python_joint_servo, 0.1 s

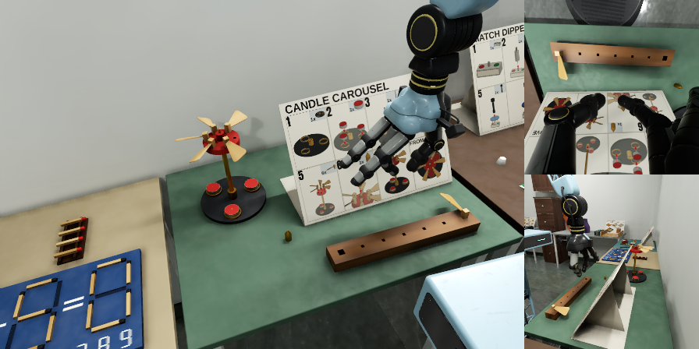R joints 10 23 16 136 -7 21 -81, 498 54 173, 0 6 -100, -5 100 6, 20, tips 0 -23 175, 30 124 157, 0 21 178, -30 122 159. Torso joints 577. Camera -7 419 653, 76 -9 -64, -20 -97 -10
arm.servo_j([0.170, 0.406, 0.281, 2.374, -0.126, 0.374, -1.416])
arm.gripper.move(0.020)
arm.move_thumb(0.000, -0.023, 0.175)
arm.move_index(0.030, 0.124, 0.157)
arm.move_middle(0.000, 0.021, 0.178)
arm.move_ring(-0.030, 0.122, 0.159)
torso.move(0.577)

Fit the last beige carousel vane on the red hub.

arm.servo_j([0.279, 0.447, 0.258, 2.437, -0.171, 0.278, -1.505])
arm.gripper.move(0.021)
arm.move_ring(-0.030, 0.126, 0.156)
